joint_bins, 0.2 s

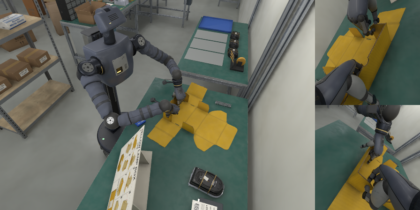R joints 57 19 -59 84 80 -74 -40, 524 20 861, 0 0 -100, -2 100 0, 0, tips 18 37 106, 19 51 107, 7 45 62, -10 43 55, -22 42 50. L joints 33 43 -40 115 48 -85 19, 470 185 827, -19 11 -98, -86 47 22, 63, tips 15 8 124, 15 -97 126, 6 -43 74, -10 -40 66, -21 -39 59. Torso joints 660. Base. Camera 911 -683 1797, -40 56 -72, 80 60 2

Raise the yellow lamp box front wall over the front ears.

129 126 128 123 129 128 126 1 128 123 130 127 132 131 128 128 128 128 128 128 128 128 128 127 125 125 120 126 132 124 170 128 128 128 128 128 128 128 128 128 128 128 128 128 128 128 128 128 128 128
